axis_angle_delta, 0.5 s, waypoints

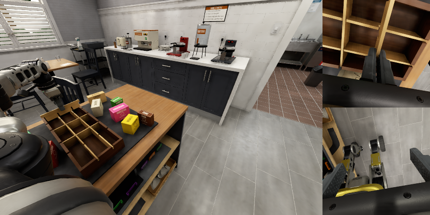R 291 -179 266, 0 0 -100, 0 -100 0, 110. L 209 766 117, 3 0 -100, 1 100 0, 4. Base. Head 35 35. Camera 112 51 471, 66 47 -58, 58 -82 0

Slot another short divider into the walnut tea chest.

right position: 0.0 0.0 0.0
left position: 0.0 0.0 -0.7; rotation: 0.12 -0.12 -0.99 0.8; gripper: 0.1
base: 0.0 0.0 0.0
